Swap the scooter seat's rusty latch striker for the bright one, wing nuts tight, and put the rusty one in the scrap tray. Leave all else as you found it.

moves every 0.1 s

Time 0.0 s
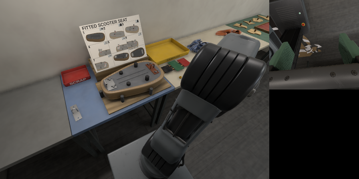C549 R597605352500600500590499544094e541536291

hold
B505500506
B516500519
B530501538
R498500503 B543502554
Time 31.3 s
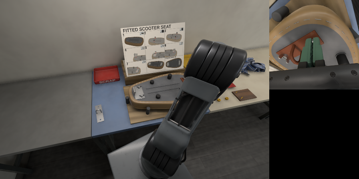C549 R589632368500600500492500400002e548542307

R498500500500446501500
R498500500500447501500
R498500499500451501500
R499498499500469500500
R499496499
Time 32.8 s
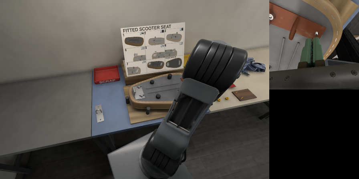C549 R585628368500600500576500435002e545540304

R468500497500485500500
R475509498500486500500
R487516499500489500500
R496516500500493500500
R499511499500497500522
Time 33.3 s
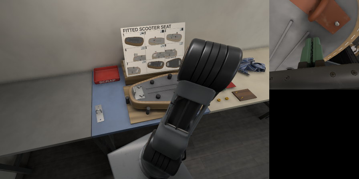C549 R575633367500600500588500453002e542539303

R500505499
hold
hold
hold
hold
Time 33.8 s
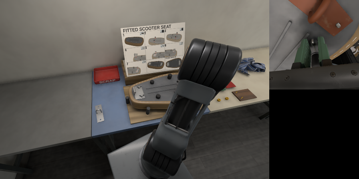C549 R575634367500600500589500454023e542540304

hold
hold
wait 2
R500483501500506500500
R501467503500514500500
R505463513500526500500
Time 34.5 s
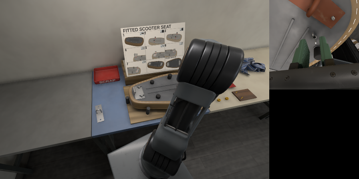C549 R576625368500600500581500441024e541538301

R510469526500537500500
R515483539500541500500
R517494546500539500500
R515501543500532500500
R512502533500524500500
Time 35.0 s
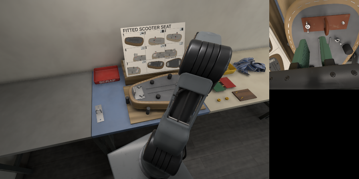C549 R583619388500600500528500404024e546545314

R506501518500513500500
hold
R500500501
R500499500501500500500
R501502500
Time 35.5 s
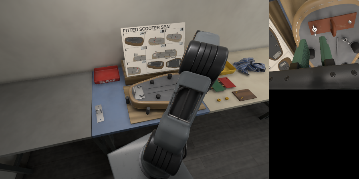C549 R584619391500600500520500402024e548548318

R501511499
R500520499
R500524499500501500500
R500522499500501500476
R500521499
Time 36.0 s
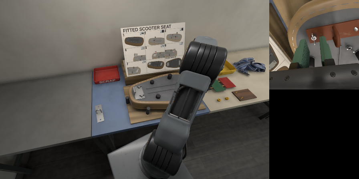C549 R584629391500600500519500402024e549549320

R500518500
R500511500
R500504500
hold
hold
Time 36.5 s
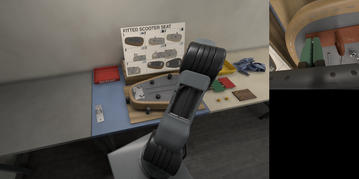C549 R584633391500600500520500402003e550551321

hold
hold
R500500500500479500500
R500500500500457500500
R500500499500449500500
R500500499501448500500
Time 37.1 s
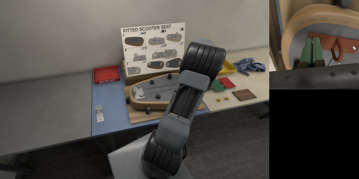C549 R584633391500600500564500423002e550551321

R500500499501448500500
R500500499500447500500
R500500499500448499500
R500500499501448499500
R500500499501449500500
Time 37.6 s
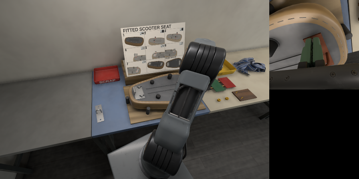C549 R584633391500600500600500508002e550551321

R500500499500448500500
R500499499500448500500
R500499499501448500500
R500499499501448501500
R500499499500447501500
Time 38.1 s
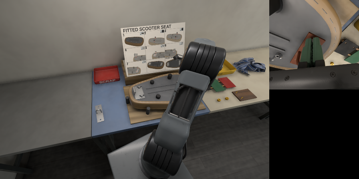C549 R584633391500600500551500586002e550550321

R500499499500448501500
R500499499501448501500
R500499500501448501500
R500499500500448501500
R500499500500448500500
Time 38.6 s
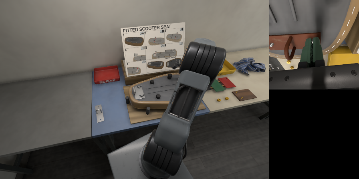C549 R584633391500600500458500591002e550550321

R500499500500451500536
R500499500500469500500
hold
hold
hold
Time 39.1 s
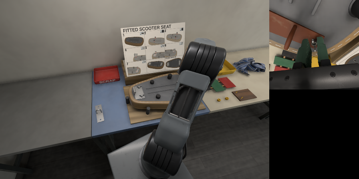C549 R584633391500600500422500562020e550550321

hold
hold
hold
hold
hold
R500500500500523500500
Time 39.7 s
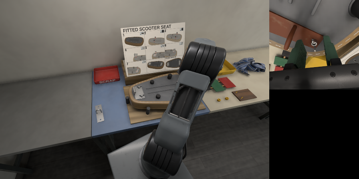C549 R584633391500600500424500565038e550550321

R500500500500546500500
R500500500500556500500
R500500500500556500500
R500500500500557500500
R500500500500557500500
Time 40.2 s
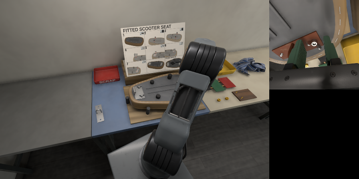C549 R584633391500600500516500599038e550550321

R500500500500557500500
R500500500500556500500
R500500500500556500500
R500501500500556500500
R500501500500557500500
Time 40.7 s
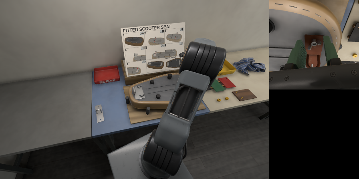C549 R584633391500600501594499535038e550550321

R500500500499557501500
R500500500500556501500
R500500500500556500500
R500500500500556500500
R500500500499556500500
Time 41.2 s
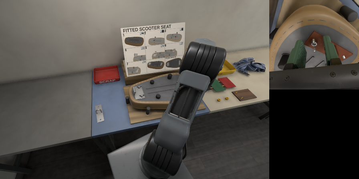C549 R584633391500600501577500437038e550550321

R500500500499556500500
R500500500500557500500
R500500500500557500500
R500500500500556500500
R500500500500557500500
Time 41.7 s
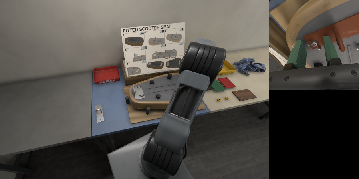C549 R584633391500600500484500401038e550551321

R500500500500557500500
R500500500500557500500
R500500500499557500462
R500500500499556500500
R500500500500556500500
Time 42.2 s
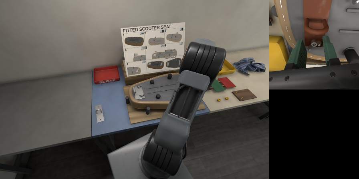C549 R584633391500600500406500465032e550551321

R500500500500556499500
R500500500500553499500
R500500500500534500500
R500500500500509500500
R500500500500478500500
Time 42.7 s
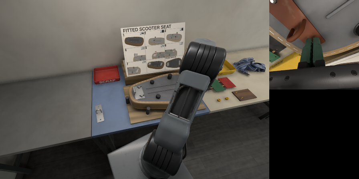C549 R584633391500600500402500519003e550550321

R500500500500455500500
R500500500500445500500
R500499500500443500500
R500499500500443500500
R500499500500443500500
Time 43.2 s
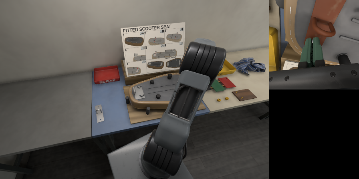C549 R584633391500600500431500427002e550551321

R500499500500444500500
R500499500500443500500
R500499500500443500500
R500499500500444501500
R500499500500443501500
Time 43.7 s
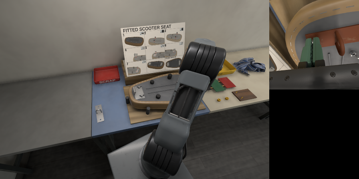C549 R584633391500600500518500402002e550551321

R500499500500443500500
R500499499500443500500
R500499499500443500500
R500499499500443500500
R500499499500443500500
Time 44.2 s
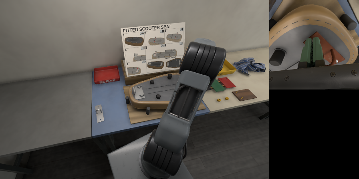C549 R584633391500600500597500477002e550551321

R500499499500443500500
R500499499500444500500
R500499499500443500500
R500499499500443500500
R500499499500443500500
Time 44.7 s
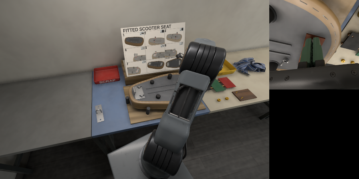C549 R584633391500600500569500572002e550551321

R500499499500443500500
R500499499500443500500
R500499499500443500500
R500499500500444500500
R500499500500443500500
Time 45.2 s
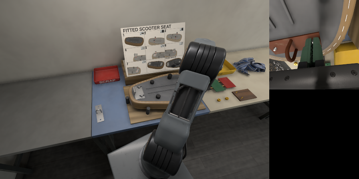C549 R584633391500600500472500596002e550550321

R500499500500443500500
R500499500500447500536
R500499500500467501500
R500499500500487501500
hold
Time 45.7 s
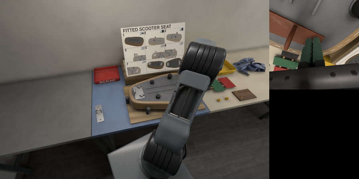C549 R584633391500600500421500562002e550550321

hold
hold
hold
hold
hold
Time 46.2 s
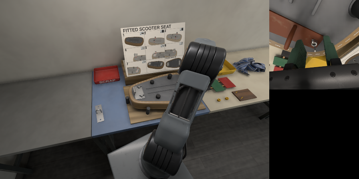C549 R584633391500600500421500562038e550551321

hold
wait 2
R500500500500523500500
R500500500500547499500
R500500500500556499500
R500500500500556500500
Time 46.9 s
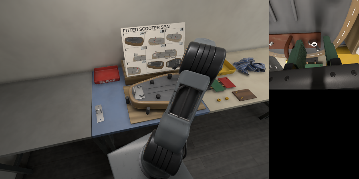C549 R584633391500600500475500597038e550550321

R500500500500556500500
R500500500500556500500
R500500500500557500500
R500500500500557500500
R500500500499556500500
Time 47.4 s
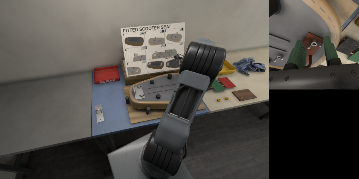C549 R584633391500600500571499571038e550550321

R500500500500556500500
R500500500500557500500
R500500500500557500500
R500500500500557500500
R500500500500556500500
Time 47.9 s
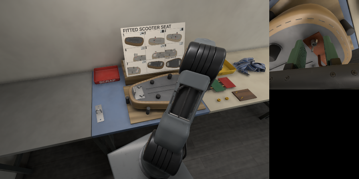C549 R584633391500600500596500474038e550550321

R500499500500557500500
R500500500500556500500
R500500500500556500500
R500500500500557500500
R500500500500557500500
